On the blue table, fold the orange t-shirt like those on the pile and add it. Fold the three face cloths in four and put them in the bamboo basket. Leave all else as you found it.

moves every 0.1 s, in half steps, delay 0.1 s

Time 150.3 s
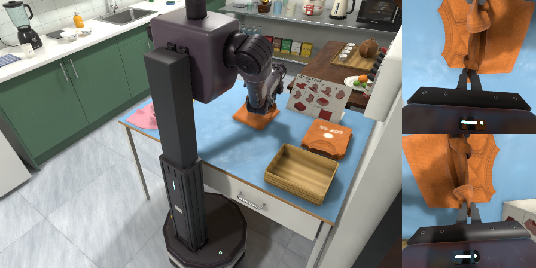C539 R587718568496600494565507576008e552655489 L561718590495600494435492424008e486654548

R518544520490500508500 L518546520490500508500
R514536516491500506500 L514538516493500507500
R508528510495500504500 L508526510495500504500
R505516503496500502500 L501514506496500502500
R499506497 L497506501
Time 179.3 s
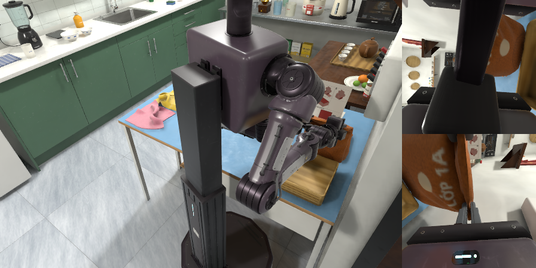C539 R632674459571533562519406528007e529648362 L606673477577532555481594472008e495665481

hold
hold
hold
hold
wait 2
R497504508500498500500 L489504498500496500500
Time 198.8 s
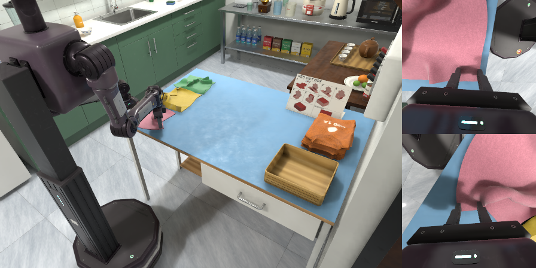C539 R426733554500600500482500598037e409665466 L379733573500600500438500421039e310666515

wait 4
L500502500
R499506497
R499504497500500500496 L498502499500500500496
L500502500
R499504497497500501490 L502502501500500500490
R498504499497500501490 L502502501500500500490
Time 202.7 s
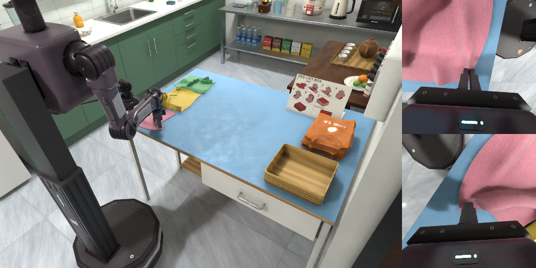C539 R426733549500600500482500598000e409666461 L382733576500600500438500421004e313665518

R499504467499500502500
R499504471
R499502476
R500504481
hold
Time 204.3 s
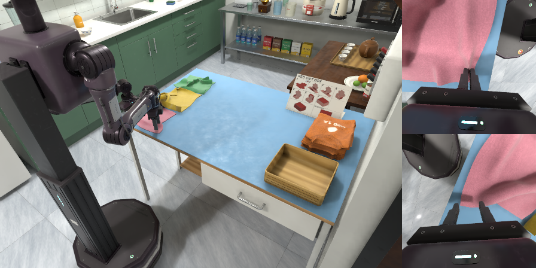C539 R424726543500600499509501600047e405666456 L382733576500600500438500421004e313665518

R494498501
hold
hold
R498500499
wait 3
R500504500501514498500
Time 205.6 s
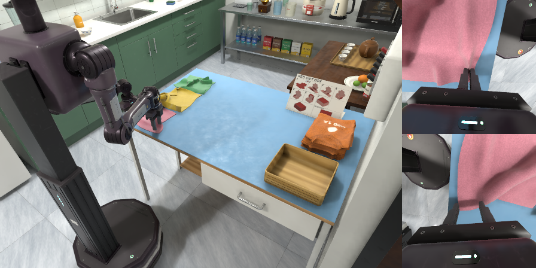C539 R424730545500600500540500592047e405666456 L382733576500600500438500421004e313665518

R500516500
R500510500500500500500
R498504499
hold
R498500499
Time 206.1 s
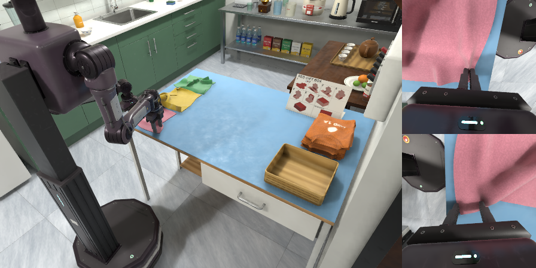C539 R424733545500600500541500591047e406666457 L382733576500600500438500421004e313665518

hold
hold
hold
R500500500
hold
R500500500
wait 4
R498502499
R498504499
hold
R500504500500500500492
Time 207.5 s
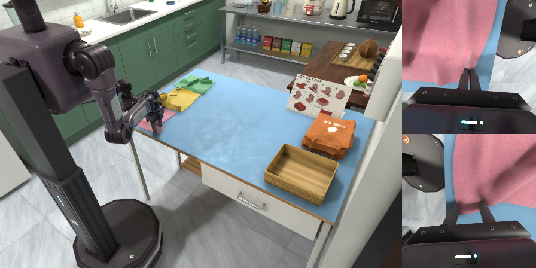C539 R424733545500600500541500591047e406666457 L382733576500600500438500421004e313665518

hold
hold
hold
hold
hold
hold
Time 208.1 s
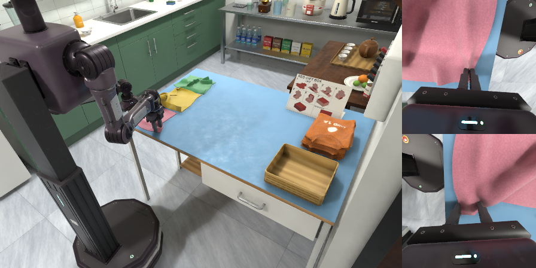C539 R424733546500600501541499591039e406666457 L382733576500600500438500421004e313665518

R499506497
R498504499500500500496
R498504499
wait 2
R499504497497500501494
R500504500
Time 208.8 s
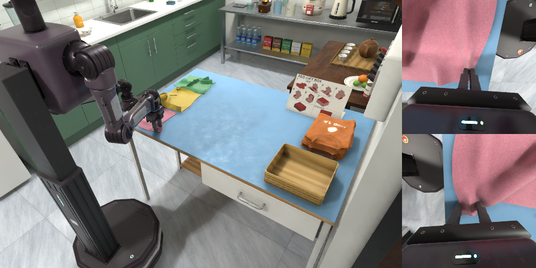C539 R424733546500600500541500591030e406666458 L382733576500600500438500421004e313665518

R500506500500500500500
hold
R499504497500500500495
hold
hold
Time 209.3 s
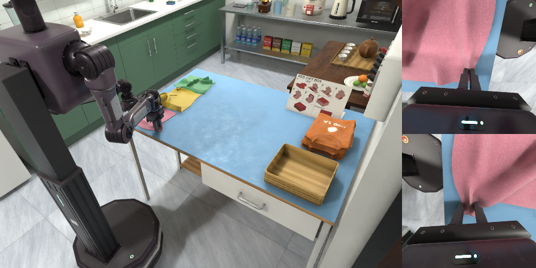C539 R424733546500600500541499591025e406666458 L382733576500600500438500421004e313665518

R499504497
R499506497500500500495
R500506500
hold
hold
R499504497499500502494
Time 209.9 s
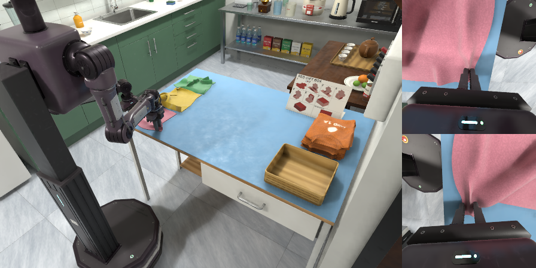C539 R424734546501600501541499591020e406666458 L382733576500600500438500421004e313665518

R501504498
R499506497498500499500
hold
R499504497500500500495
R500506500
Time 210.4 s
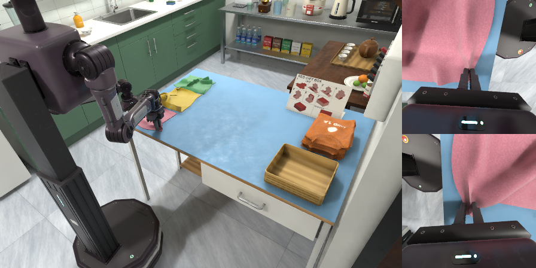C539 R424733547500600500541500591010e406666459 L382733576500600500438500421004e313665518

hold
hold
R500504500500500500497
R500504500500500500497
hold
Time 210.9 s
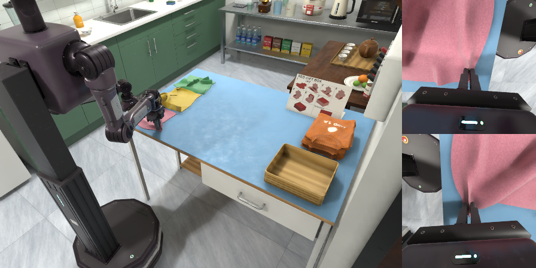C539 R424733547500600500541499591006e406666459 L382733576500600500438500421004e313665518

R499506497
hold
R500506500
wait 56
R499492497 L498492499
R501478498 L497478498503500499500
R500460500505500496500 L498460496507498497500
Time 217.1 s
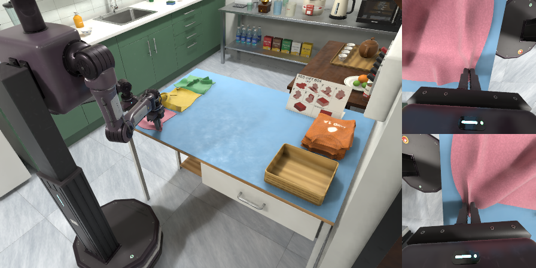C539 R425732547500600500541500591006e406666459 L382732576500600500438500421003e312666518

R498446496510502495500 L496446495509496494500
R499438494513502494500 L498436496511494493500
R502434497513502494500 L496434495511494493500
R502434497513502494500 L498434496511494493500
R503434499511502493500 L498434496511494493500
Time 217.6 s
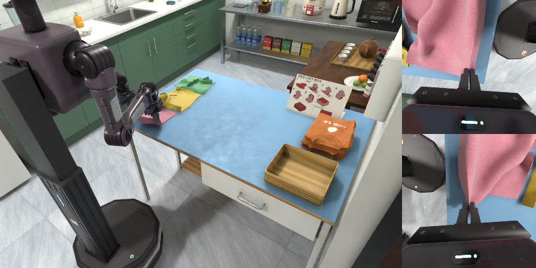C539 R425718547505599509542490590006e407666453 L381718575505599509441510420003e307666515

R503434499510502495500 L498434496511494493500
R502434497512502496500 L496436495511494493500
R503434495510502495500 L496434495511496493500
R502434497510502495500 L494434494510496492500
R504434498513502494500 L496434495510494492500
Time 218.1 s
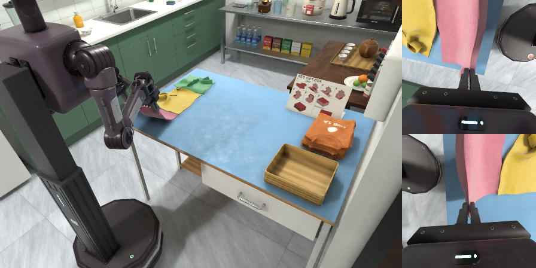C539 R426700546510597520542478588006e408665447 L380700574511597520447523419003e300666515

R504434498513502494500 L496434495510494495500
R503434495510502495500 L496434495511496493500
R503434495510502495500 L494434494511496493500
R505434496510502495500 L493434493511494493500
R505434496510502495500e522498506 L494434494510494495500
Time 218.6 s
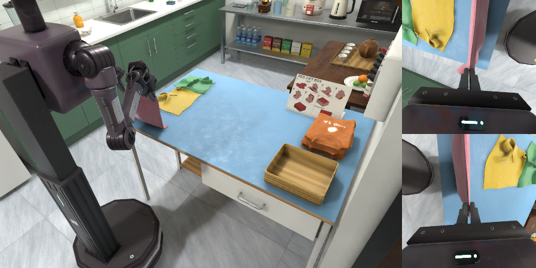C539 R427680546516594531543465583006e412665446 L379680573517593531453536419003e295665520

R505444496510502495500e522498506 L494444494508496495500
R505456496508502495500 L495456497508496495500e494496525
R505466496505502496500 L495468497507496497500
R504476498504502498500 L494476499506498499500
R502488497 L494488499
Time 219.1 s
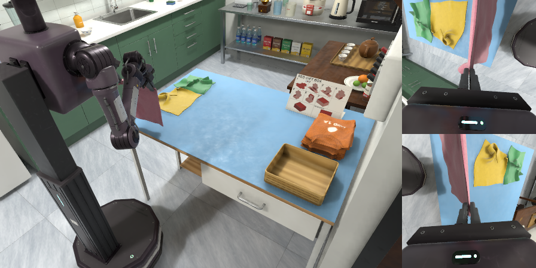C539 R428667545520590538542457580006e415665447 L379667571521590538458543420003e294664525

hold
L497500501
hold
hold
hold
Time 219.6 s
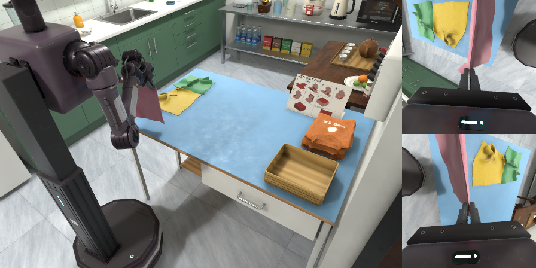C539 R428666545520590539543456579006e415665447 L379666571521590539458544421003e294664525

hold
hold
hold
hold
hold
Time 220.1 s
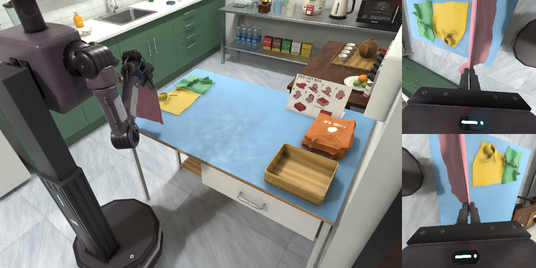C539 R428666545520590539543456579006e415665447 L379666571521590539458544421003e294664525

hold
hold
hold
hold
hold
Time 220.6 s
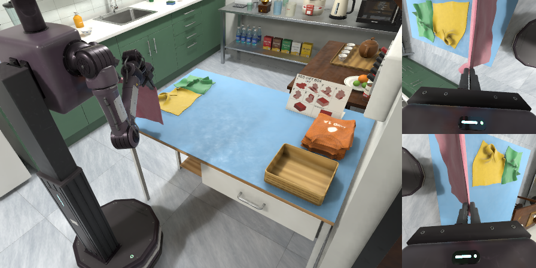C539 R428666545520590539543456579006e415665447 L379666571521590539458544421003e294664525

hold
hold
hold
hold
hold
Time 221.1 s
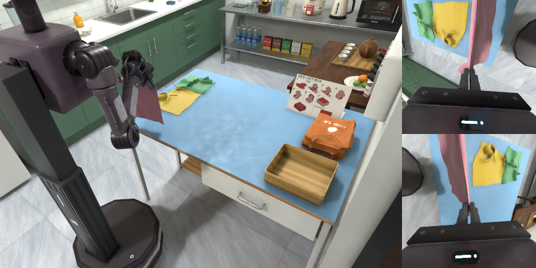C539 R428666545520590539543456579006e415665447 L379666571521590539458544421003e294664525

B501498500
B504492498
B508484496
B512475495
B515467494
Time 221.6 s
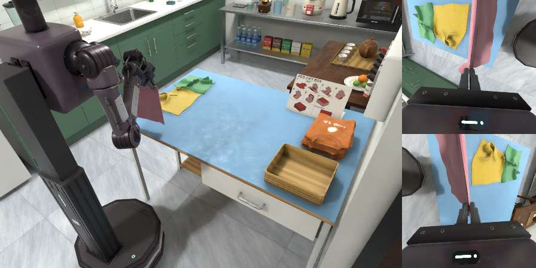C539 R433666545521590539543456579006e422665446 L383666571522590538457544421003e302664526

B519459492
B522453490
B524448489
B525444489
B527441488
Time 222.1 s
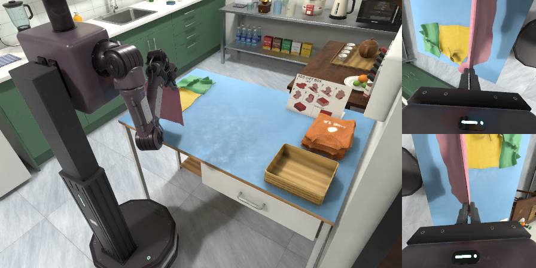C539 R464666540522590538546457577006e450665442 L415666568523590538455544422003e333664525

B528439487
B529439487
B528439488
B527440488
B526443489
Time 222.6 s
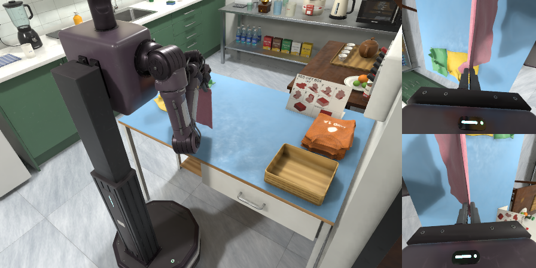C539 R504666532523590537550457575006e486665434 L457666562524590537451544425003e372664523

B525448489
B522453490
B519459492
B516466493
B512474494
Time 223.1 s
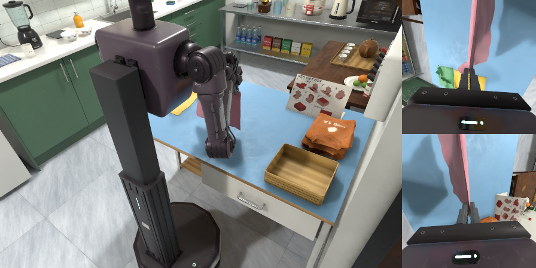C539 R533666524524590536552457573006e508665429 L488666556525590536448544426003e397664521

B508482496
B504491499
hold
hold
hold
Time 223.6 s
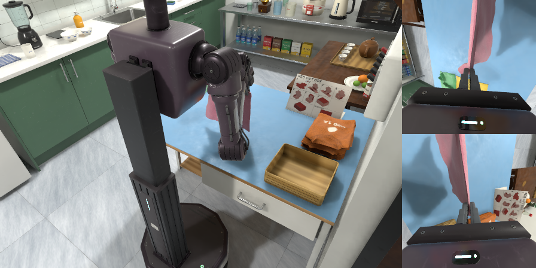C539 R543666521525590536553456573006e517665426 L498666554526590536447544427003e407664520

hold
hold
hold
hold
hold
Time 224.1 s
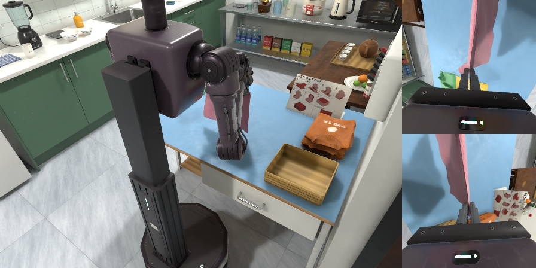C539 R543666522525590536553456573006e517665426 L497666554526590536448544427003e407664520

hold
R498498499500500500500 L498498499500500500500
hold
hold
hold
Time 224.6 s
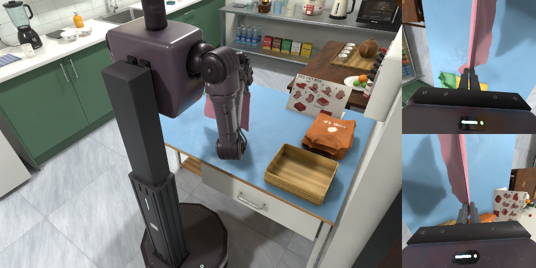C539 R543666522525590536553456573006e516665427 L497666554526590535448544427003e407664520

hold
R501512503 L501512503
R502524508497500501500 L505524508499500502500
R505534515494500501500 L510534514496500502500
R508540521494500501500 L515542518495500504500
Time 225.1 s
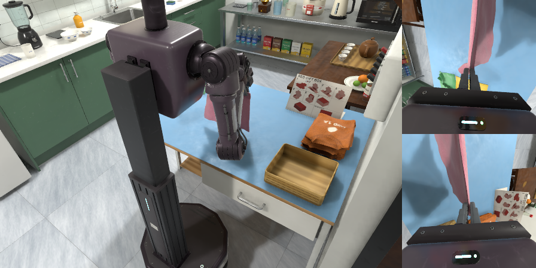C539 R543669523524591535553458573006e517665427 L498669555525590535447543427003e408664519

R513546525496500502500 L519546523495502504500
R517544529495500504500 L521544527495502504500
R521540534495500504500 L523540531496500502500
R525536536496500502500 L526536537496500502500
R526534537496500502500 L527532540496500502500
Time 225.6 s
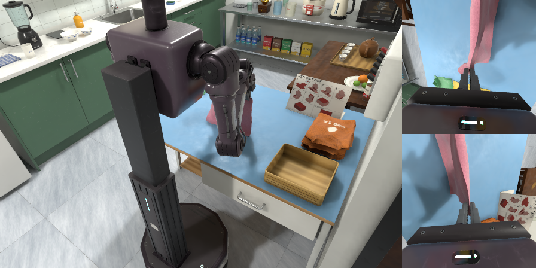C539 R548681532521593530554463575006e516666435 L505682563522593530446537425003e415665518

R528530538496500502500 L528530538496500502500
R528530538496500502500 L528530538
R527530540 L528530538497500501500
R529528541499500502500 L527530540496500502500
R530528539498500503500 L530528539
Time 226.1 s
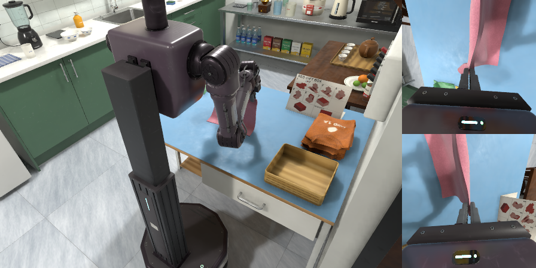C539 R556691543519594527555467577006e519665447 L513691575520594526445533423003e426664520

R528528538 L530528539499500502500
R530528539498500499500 L529528541
R530526542 L530524542
R530524542 L530522542
R530524542 L529526544
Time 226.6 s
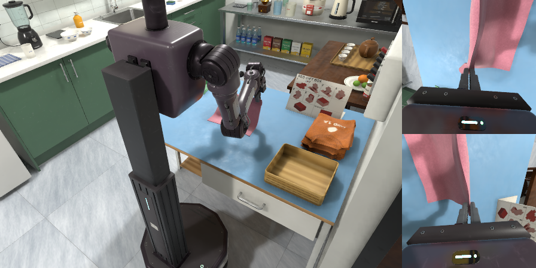C539 R565699555518595525555469577006e523662459 L522699587518595525444531423003e436660527

R529526541 L529528541500500500500
R516526524498500503500 L517524522497500501500
R502522501495500504500 L502520501496500502500
R490512486496500502500 L490514486495500504500
R485508482496500502500 L485508482495500504500
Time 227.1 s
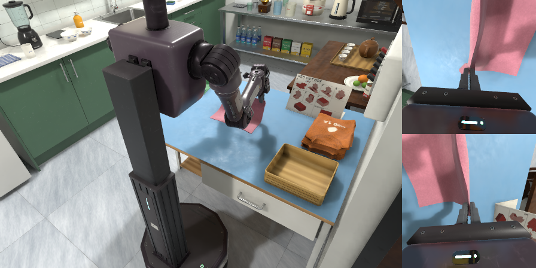C539 R570706562516596523556472578006e526659465 L527706593517596523444529422003e441657530

R490504486 L490502486
hold
hold
hold
hold
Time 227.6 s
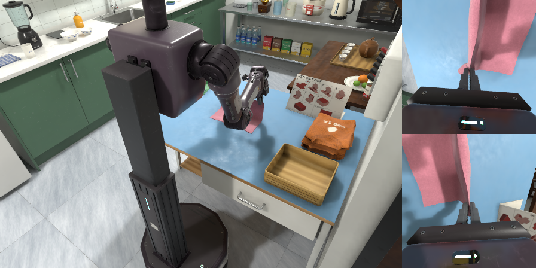C539 R568707560515596521556474578006e525660464 L525707591515596521444526422003e441658529

hold
R494502491496500502500 L493504493496500502500
R490508486495502504500 L490510486493502503500
R488514481492502505500 L487516480492502505500
R484518476490500508500 L481518477490500508500
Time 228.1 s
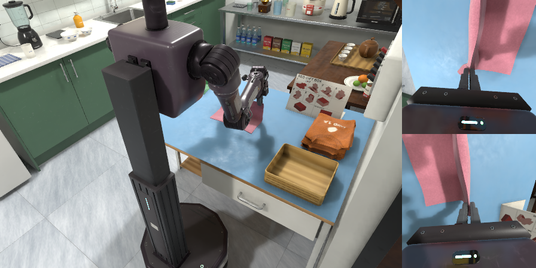C539 R567708558514597519558477578006e524660464 L524709589514597518443523421003e441658528

R480522471489500510500 L481520474489500510500
R478524470488502509500 L480524471488502509500
R481526470486502508500 L479526469488502509500
R480524471486500510500 L478526470486500510500
R478526470486500510500 L479526473486500510500
